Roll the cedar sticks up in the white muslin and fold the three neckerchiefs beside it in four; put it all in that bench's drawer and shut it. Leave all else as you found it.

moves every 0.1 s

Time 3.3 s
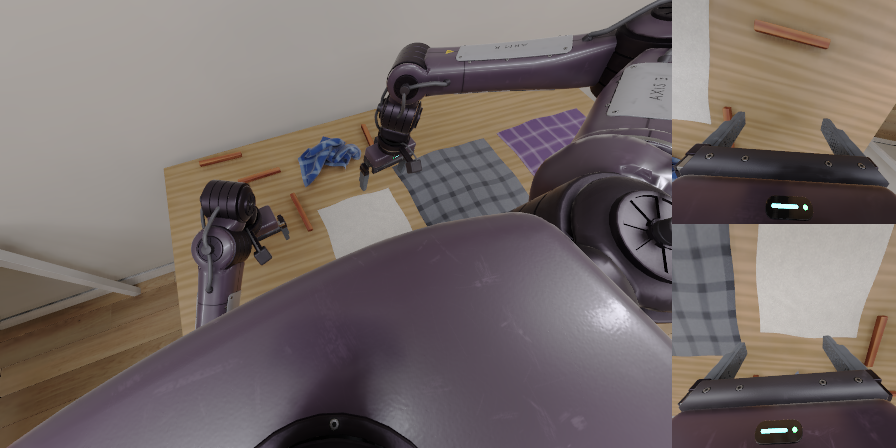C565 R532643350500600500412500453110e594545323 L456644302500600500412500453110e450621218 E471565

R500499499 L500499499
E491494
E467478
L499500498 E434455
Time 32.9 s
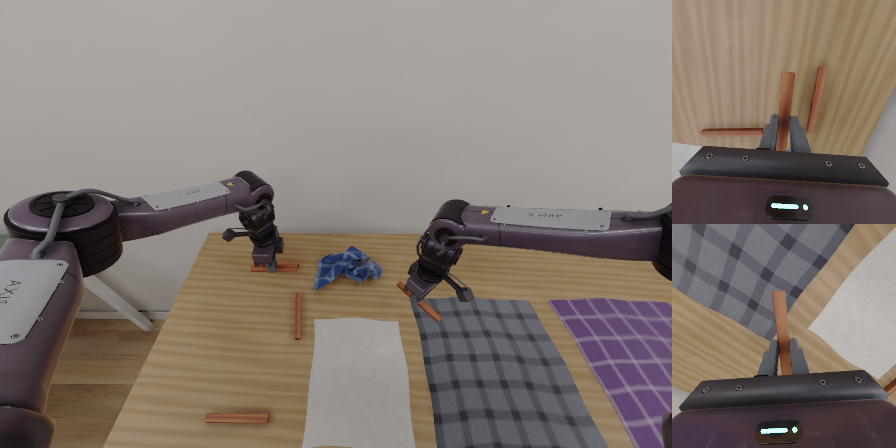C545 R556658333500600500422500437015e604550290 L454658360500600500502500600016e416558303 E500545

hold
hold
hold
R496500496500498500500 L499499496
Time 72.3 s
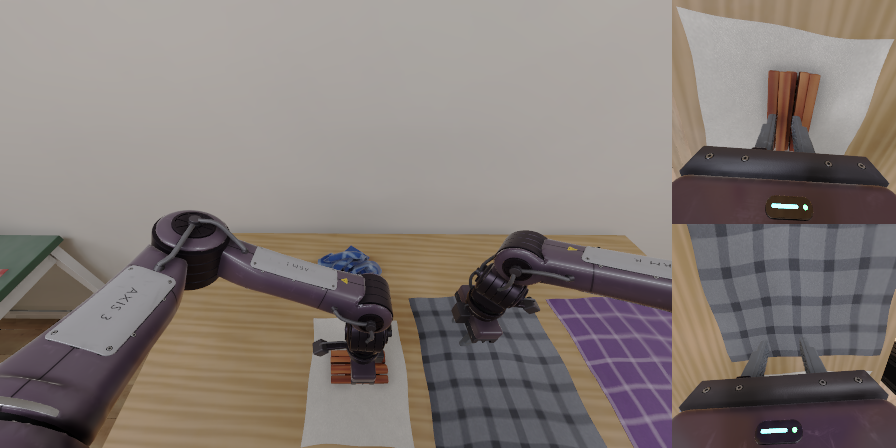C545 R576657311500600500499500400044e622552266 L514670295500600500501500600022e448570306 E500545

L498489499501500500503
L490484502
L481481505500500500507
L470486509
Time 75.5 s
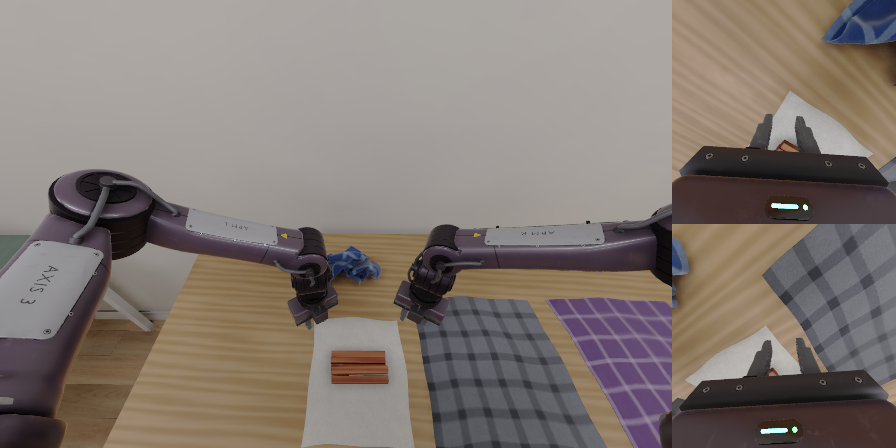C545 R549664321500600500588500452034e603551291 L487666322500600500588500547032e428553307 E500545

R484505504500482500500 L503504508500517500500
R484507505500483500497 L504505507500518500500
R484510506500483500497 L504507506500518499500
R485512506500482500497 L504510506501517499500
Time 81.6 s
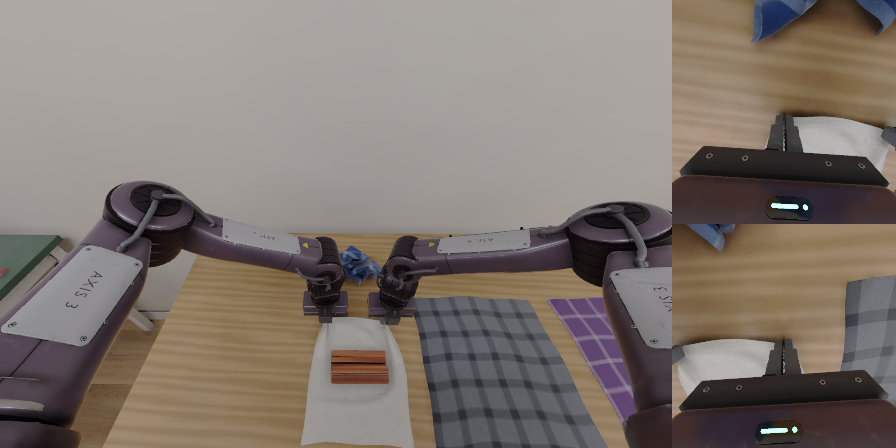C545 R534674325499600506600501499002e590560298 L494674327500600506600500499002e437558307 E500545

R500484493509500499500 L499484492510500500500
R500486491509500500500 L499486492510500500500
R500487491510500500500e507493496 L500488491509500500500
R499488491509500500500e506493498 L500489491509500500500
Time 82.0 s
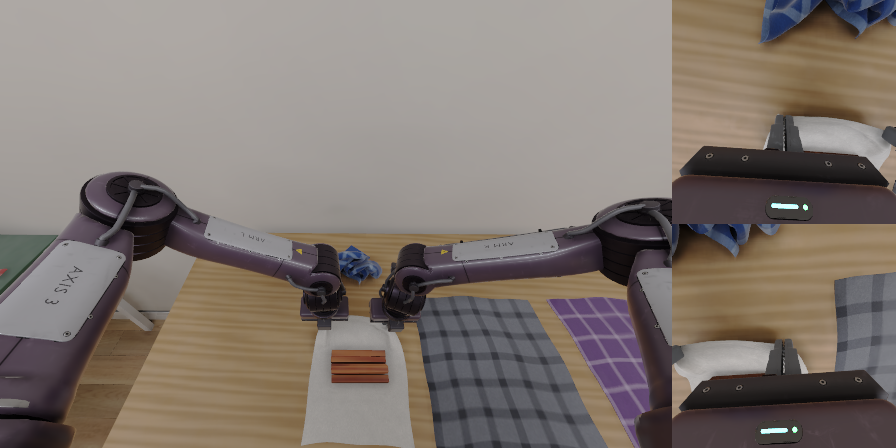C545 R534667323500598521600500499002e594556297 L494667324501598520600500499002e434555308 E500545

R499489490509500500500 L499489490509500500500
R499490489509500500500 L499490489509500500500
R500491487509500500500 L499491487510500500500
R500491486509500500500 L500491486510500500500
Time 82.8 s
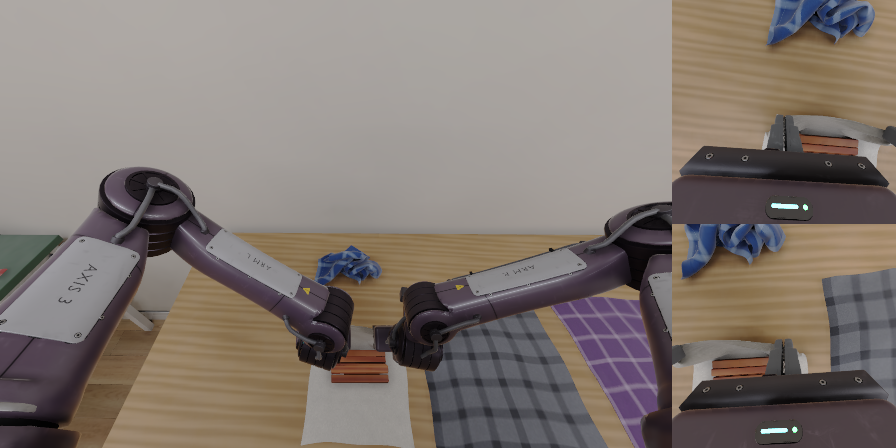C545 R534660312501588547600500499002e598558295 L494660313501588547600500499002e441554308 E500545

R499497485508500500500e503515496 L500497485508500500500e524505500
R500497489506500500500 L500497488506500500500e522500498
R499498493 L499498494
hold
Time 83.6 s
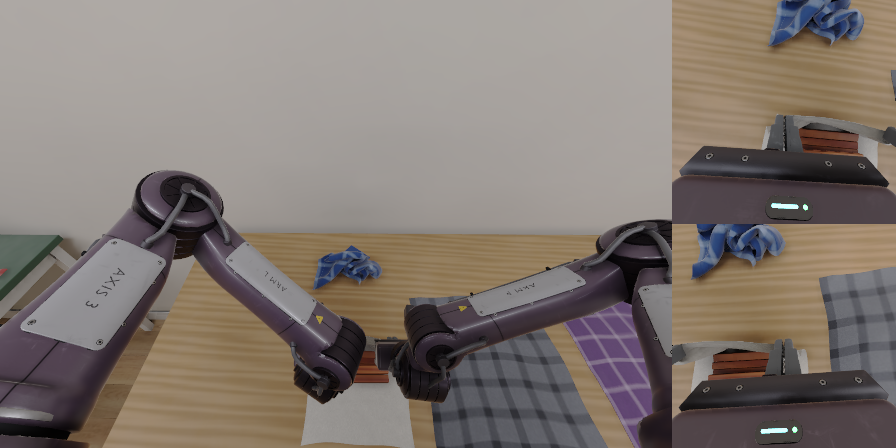C545 R534659307500584554600500499002e598563294 L494659308501584554600500499002e449555308 E500545

R499499499 L499499499
R497499501 L497500500 B498498500
R495499503 L495500502 B496496500
R494499504 L494499503 B495495500
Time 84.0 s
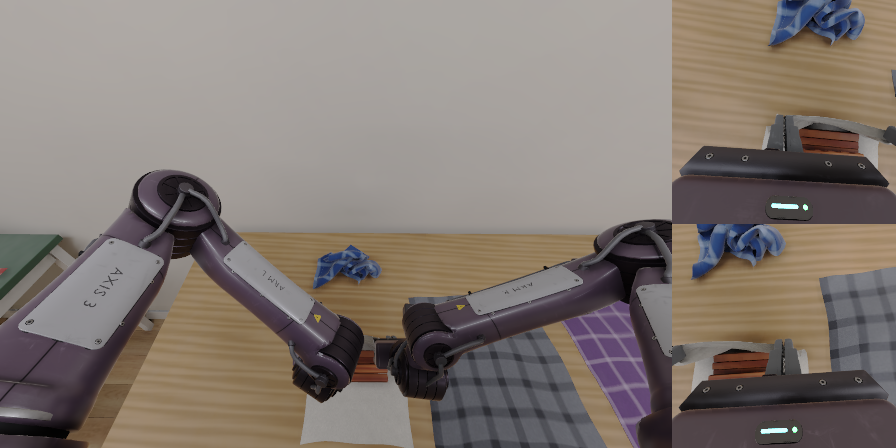C545 R534659308500584554600500499002e598563294 L493659309501584554600500499002e448555308 E500545

R493499505 L494499505 B494493500
R491500506 L492499507 B492491500
R490499507 L490499508 B491490500
R489499508 L490499508 B491490500
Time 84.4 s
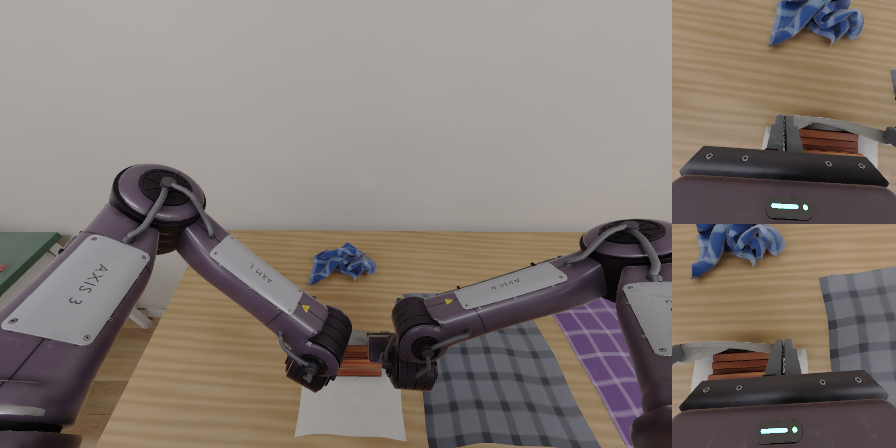C545 R530659311500584554600500499002e595565296 L489659312501584554600500499002e442552308 E500545

R488499509 L489499508 B490490500
R488499510 L488500509 B490489500
R488499508 L489500509 B490489500
R489499508 L490499509 B491490500
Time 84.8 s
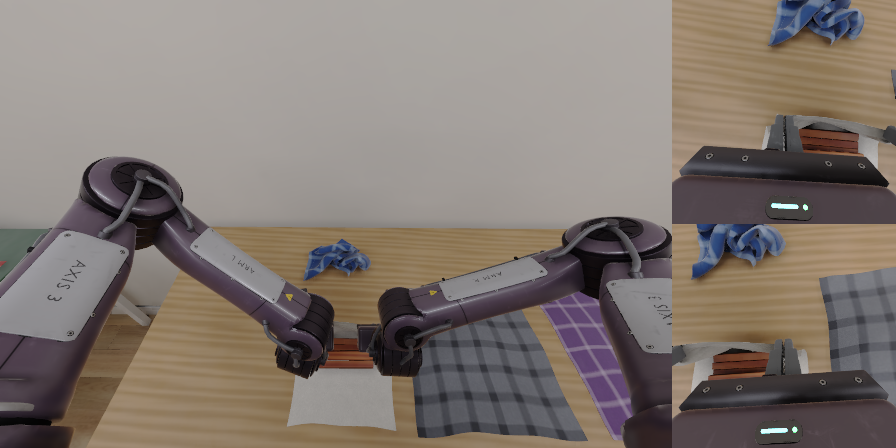C545 R525659316500584554600500499002e590566298 L485659317501584554600500499002e436550308 E500545

R490499508 L490499508 B491490500
R491499507 L491499506e493493500 B492491500
R492499505 L492499505 B493493500
R494499504 L494499504 B495494500
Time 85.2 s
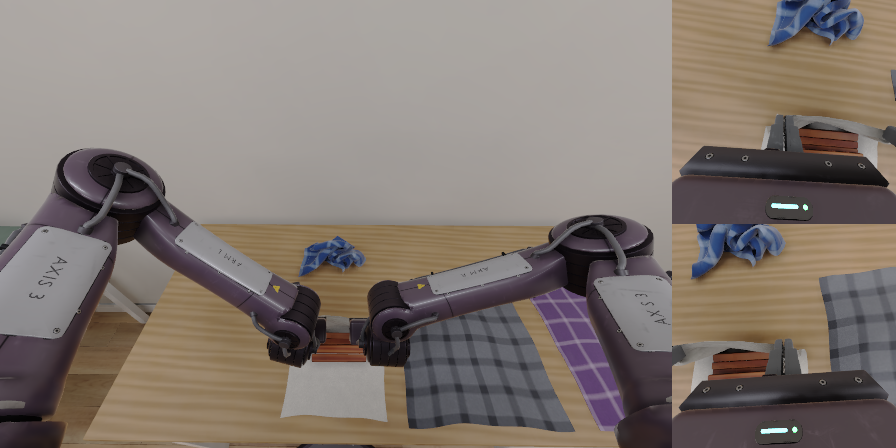C545 R521659319500584554600500499002e586566300 L481659320501584554600500499002e432547308 E500545

R495499503 L495500503 B496496500
R497499502 L497500502 B498498500
hold
hold
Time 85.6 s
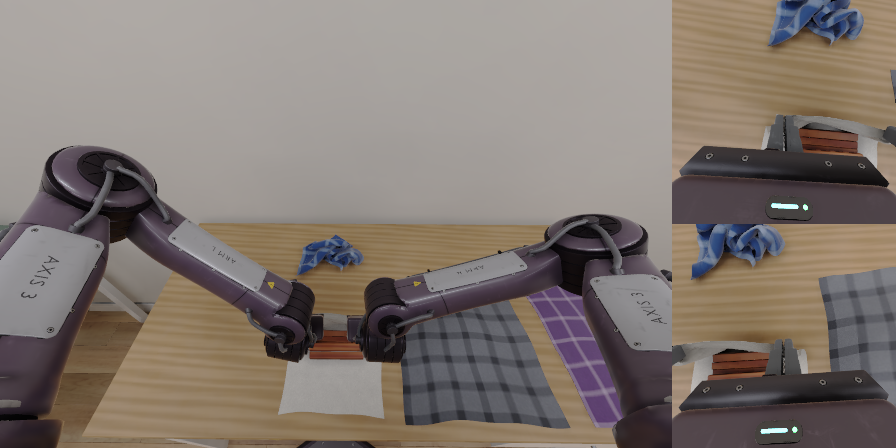C545 R520659321500584554600500499002e586566300 L480659322501584554600500499002e431546307 E500545

hold
hold
L500499498
hold
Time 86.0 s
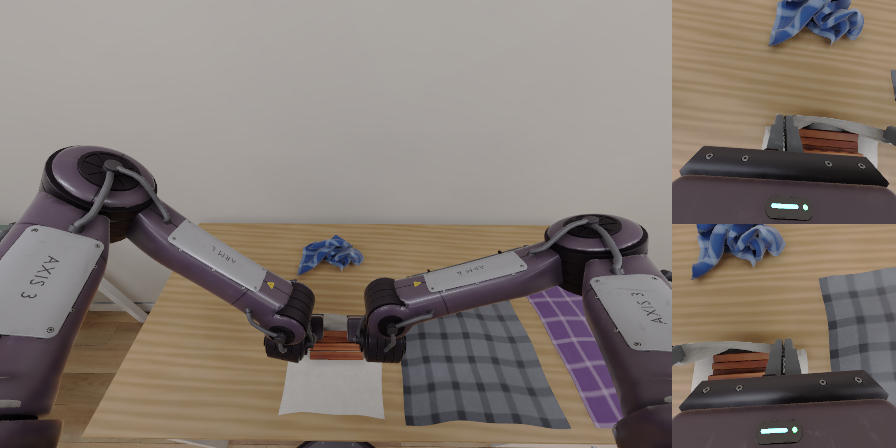C545 R520659320500584554600500499002e586566300 L480659321501584554600500499002e431546307 E500545

hold
hold
Le487510497
Le476522497
Le471529492
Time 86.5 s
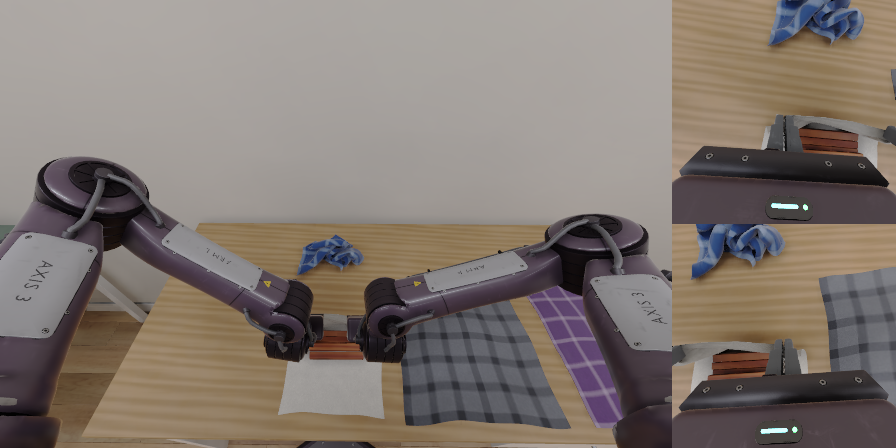C545 R520659320500584554600500499002e586566300 L480659321501584554600500499002e425550306 E500545

Le471530491
Le474530489
Le477530487
Le479529486
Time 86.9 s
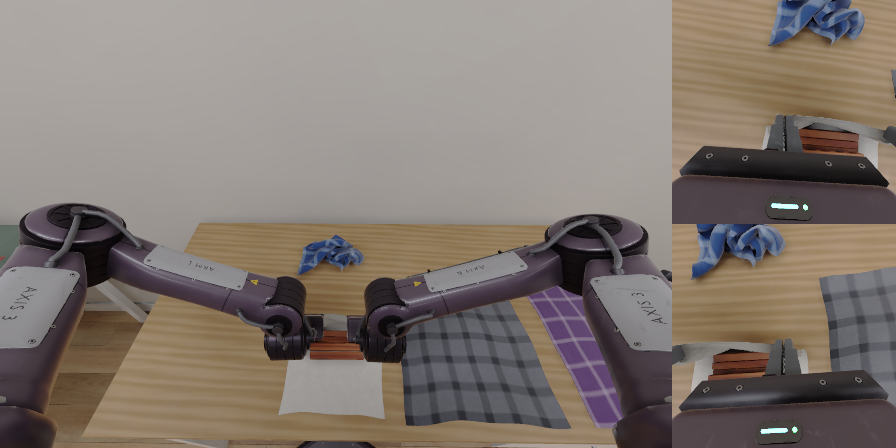C545 R520659320500584554600500499002e586566300 L480659321501584554600500499002e414564302 E500545

Le482528485
Le484528483
Le485528482
R500500497501500500500 L500500496501500500500e490521486
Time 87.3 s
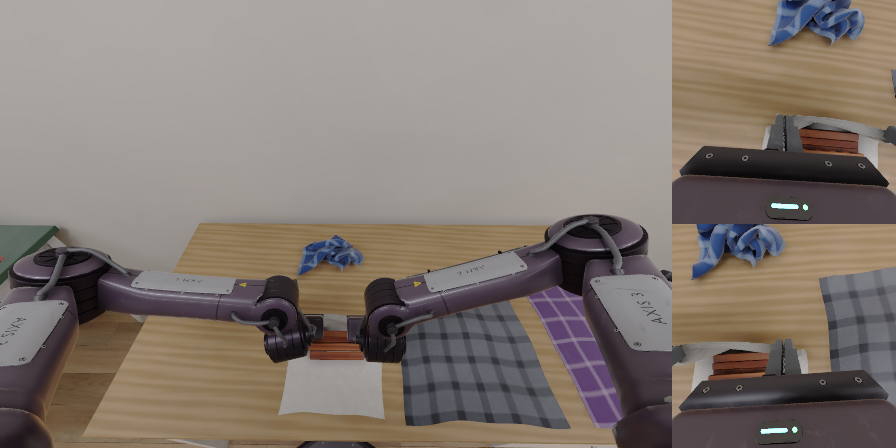C545 R520659320500584554600500499002e586566300 L480659321501584554600500499002e407577294 E500545

R500500493503500500500 L500500492503500500500e496511493
R500500489504500500500 L501500489504500500500
R501501487505500500500 L502500487505500500500
R501501486505500500500 L501501486505500500500
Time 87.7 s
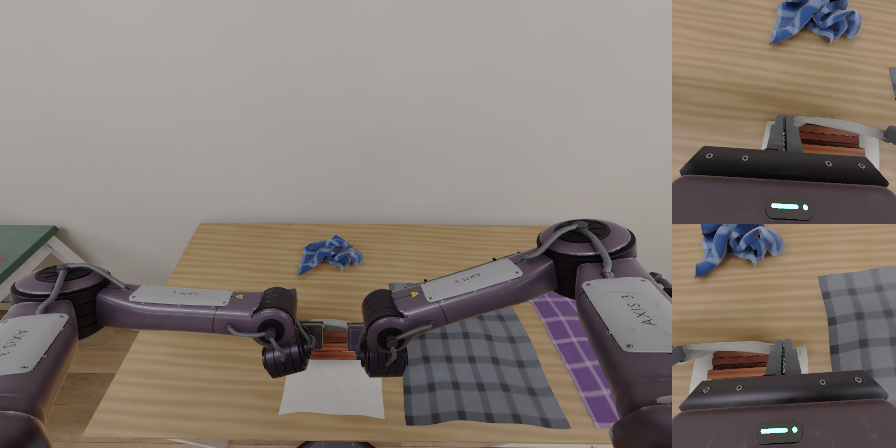C545 R520660317500581559600500499002e585569300 L480660318501581559600500499002e406582292 E500545

R500501486505500499500 L501502486505500500500
R500502486505500499500 L500502486505500500500
R500503486505500500500e501527490 L500502486504500500500
R500503486504500500500e508534483 L501503486504500500500
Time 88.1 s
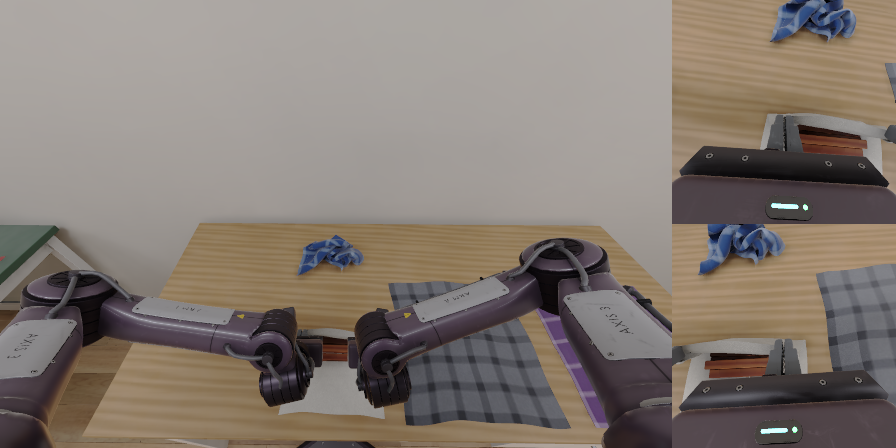C545 R520661311500577564600500499002e583579298 L480661312501577564600500499002e407584291 E500545

R501504485504500500500e510535478 L501503486504500500500
R500503485504500500500e511531477 L501503486504500500500
R500503486504500500500e509522481 L501504486504500500500
R500503487504500500500e504511490 L500504487503500500500
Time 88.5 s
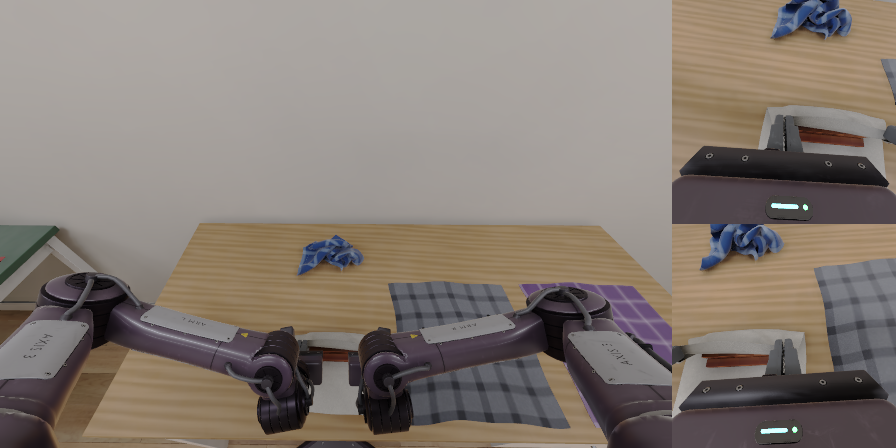C545 R521663305501573568600500499002e588593287 L480663306501572569600500499002e409586292 E500545

R499503488503500500500e501504496 L500504489502500500500
R499502491502500500500 L500502492502500500500
hold
hold
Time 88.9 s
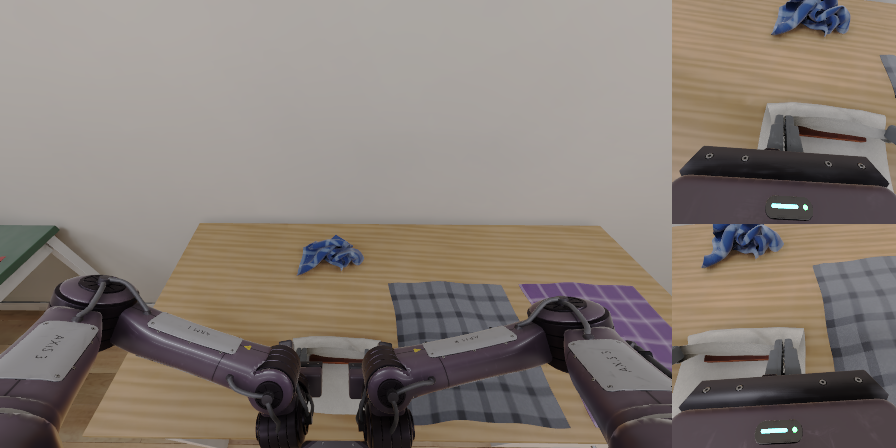C545 R521664302501571571600500499002e588595286 L480664303501571571600500499002e411588292 E500545

hold
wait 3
L501500499
hold
hold
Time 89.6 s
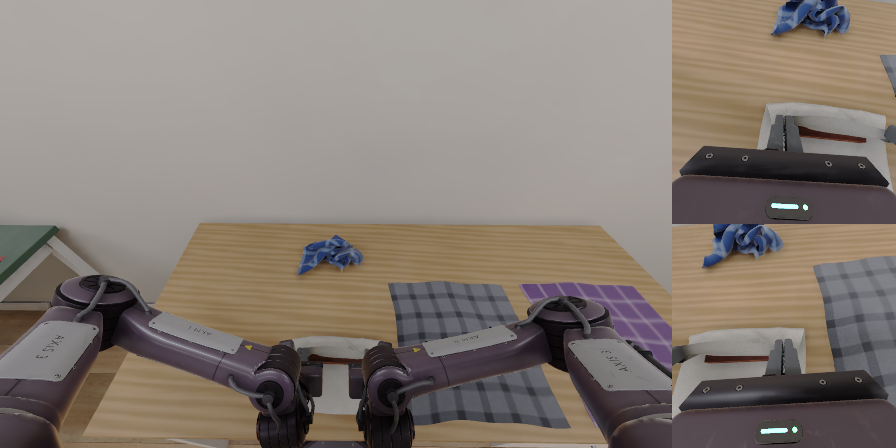C545 R521664302501571571600500499002e588595286 L480664303501571571600500499002e411588292 E500545

hold
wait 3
Le498495502
Le497491503
Le498488505
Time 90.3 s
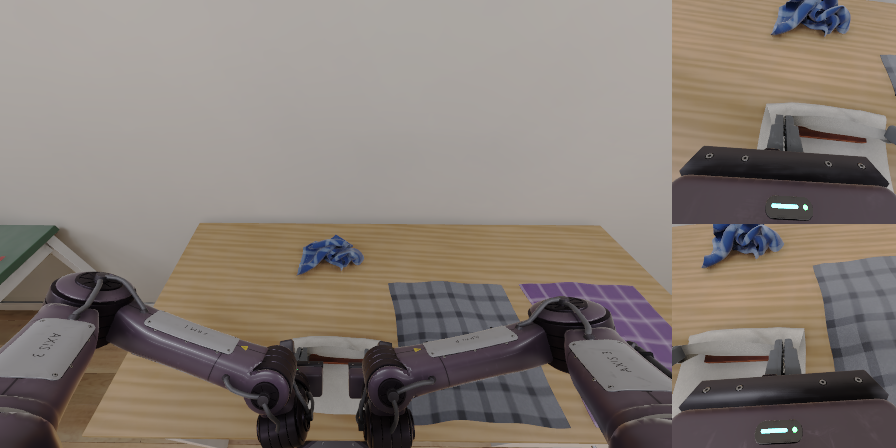C545 R521664302501571571600500499002e589595285 L480664303501571571600500499002e410586292 E500545

Le499487505
Le498489505
Le499490504
Re499493506
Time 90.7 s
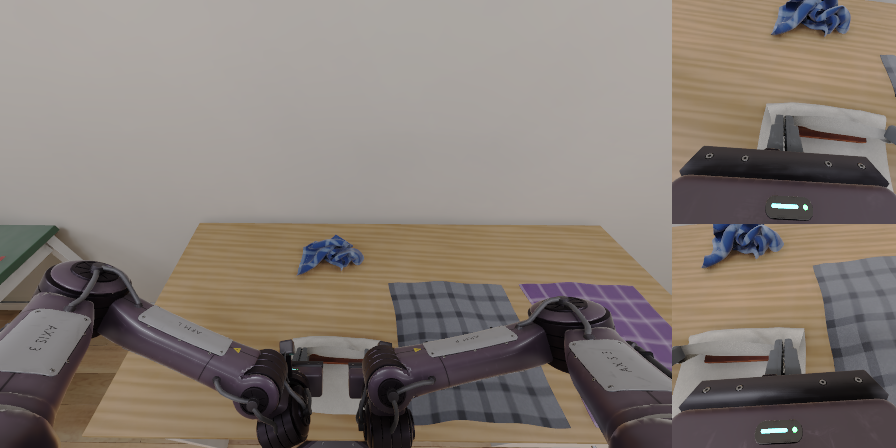C545 R521664302501571571600500499002e589595285 L480664303501571571600500499002e409582294 E500545

Re500486510
Re502483511
Re503483510
Re503484509
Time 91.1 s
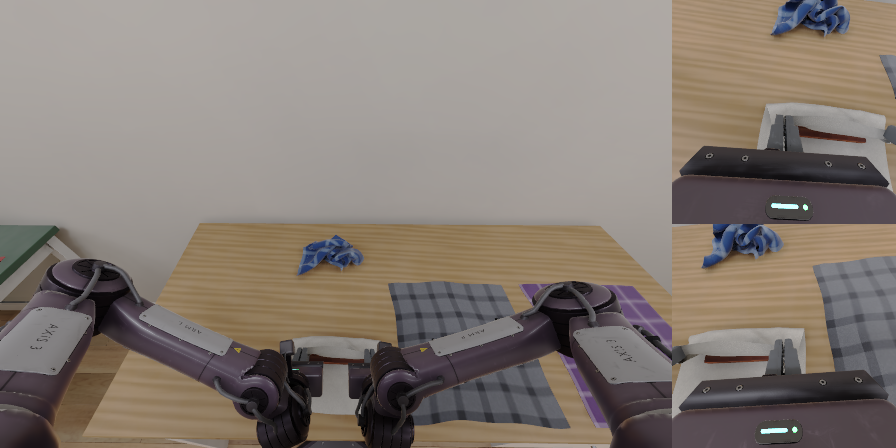C545 R520664302501571571600500499002e590590289 L480664303501571571600500499002e410581294 E500545

Re502484509
Re501485508
Re501487507
Re501488506
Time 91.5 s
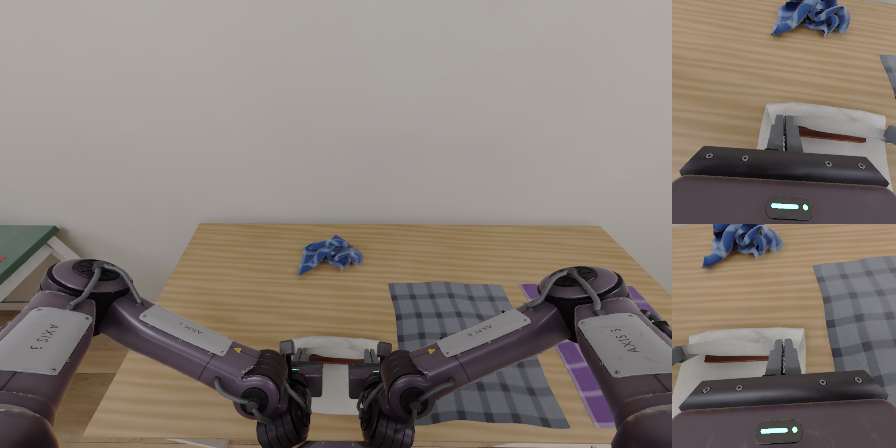C545 R520664302501571571600500499002e591584292 L480664303501571571600500499002e410581294 E500545

Re500488506
hold
R499501498501499500500 L501501498502500500500
R499503496503500500500 L501504497503500500500
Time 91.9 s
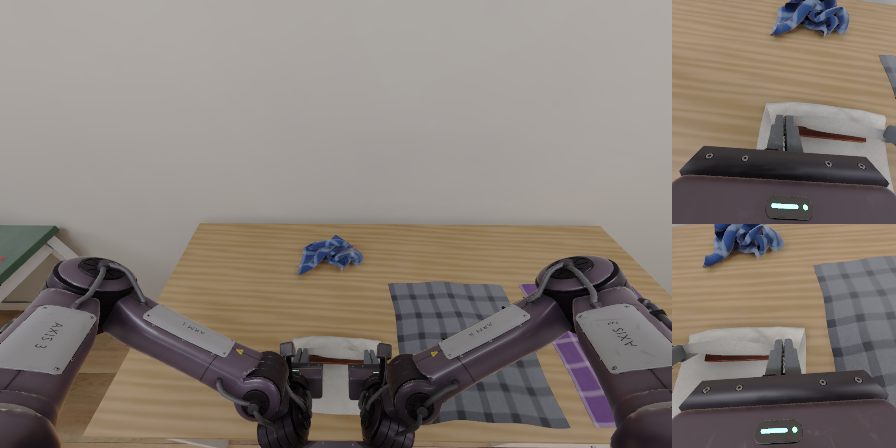C545 R520665302500570572600500500002e590581294 L480665303501570572600500499002e411581295 E500545

R500505496504500500500 L500505496504500500500
R500506495504500500500 L500505495504500500500
R500506495505500500500e482499509 L500506495504499500500e515500507
R500507495505500500500e480501508 L500507495504499500500
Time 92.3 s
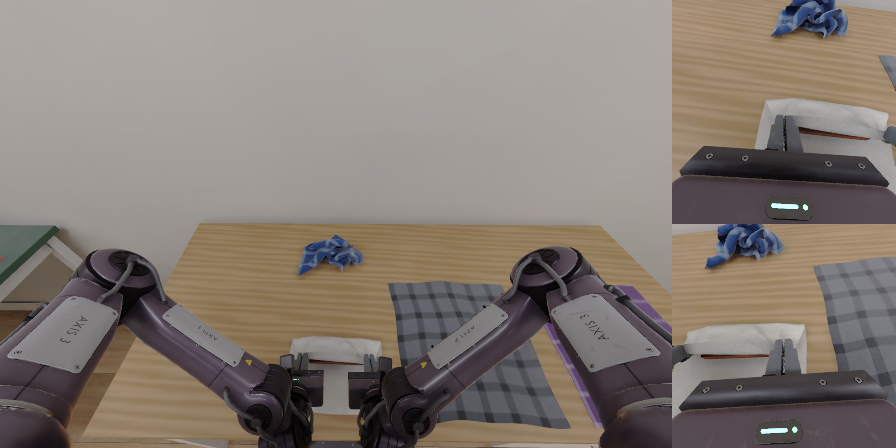C545 R520667300500565576600500499002e582581298 L480667301500565576600500500002e418581298 E500545

R500507496505500500500e482502505 L500506496505500500500
R500507496504500500500e485503503 L500507497505501500500
R500507496504500500500e486504502 L500507496504500500500
R500505497503500500500e487502503 L500505497503500500500
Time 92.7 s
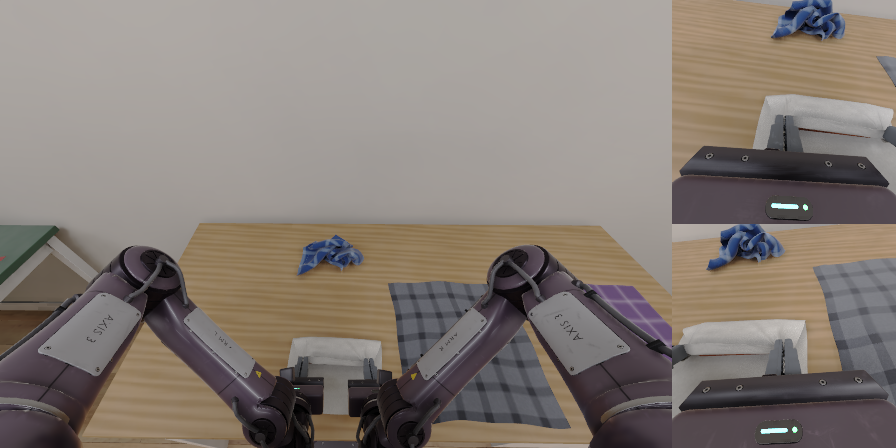C545 R520671299500560580600500499002e574582299 L480671300501560580600500499002e426582300 E500545

R500503498502500500500 L500503498502500500500e508500502
Le505498502
hold
hold
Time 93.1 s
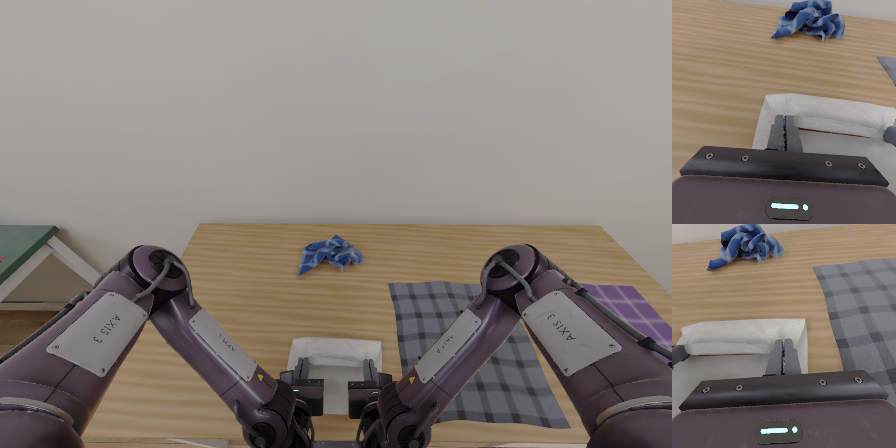C545 R520671299500559581600500499002e571582300 L480671300501559581600500499002e428583301 E500545

hold
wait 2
R501500499
hold
hold
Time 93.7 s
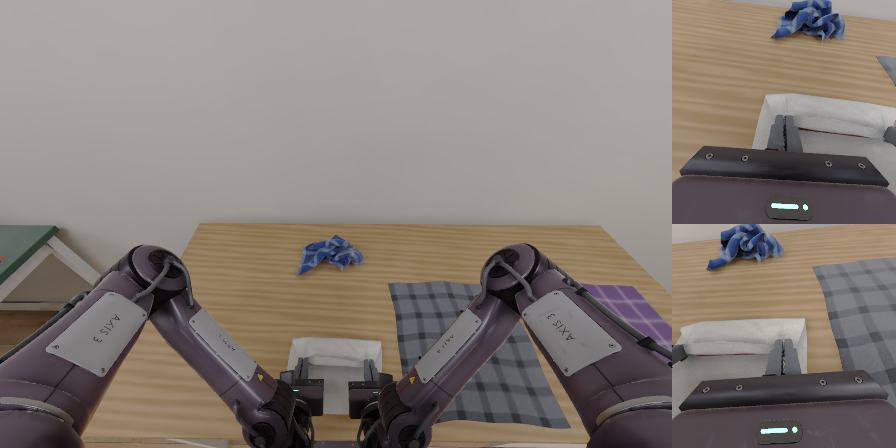C545 R520671299500559581600500500002e571582300 L480671300501559581600500499002e428582301 E500545

R502500499500500500510 L498500499500500500510
R503500499500500500518 L496500498500500501518
R505499499 L495500499
R506499499500500500526 L494499499500500500526
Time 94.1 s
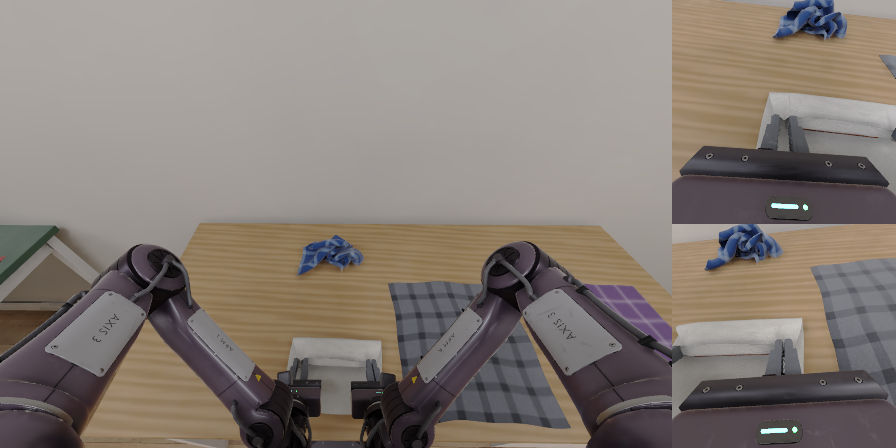C545 R522671299500559581600500500008e572581301 L478671300500559581600500499020e428582301 E500545

R505500499 L495499499
R504500499 L497500499
L498500499
hold
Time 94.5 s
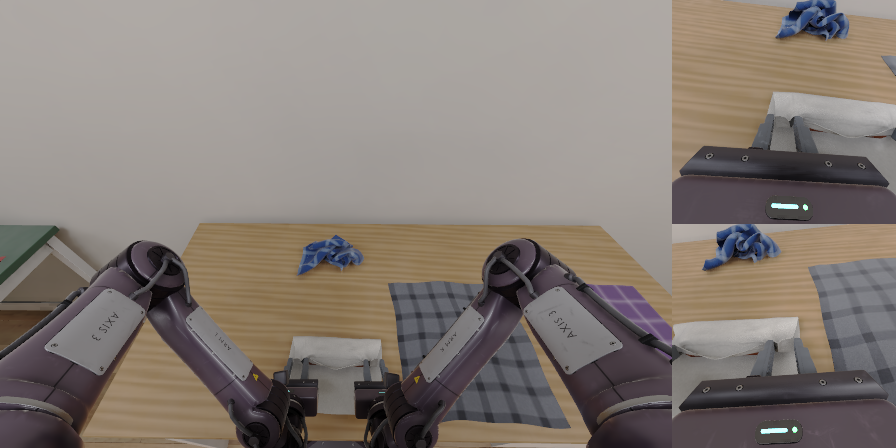C545 R523671299500559581600500500028e572580301 L477671300501559581600500499028e427581301 E500545

hold
R500499498 L500499498
R501497495499501500500 L500496494499500500500
R502494491498501500503 L498494491498499500503
R503492491496503502500 L496493491496497498500
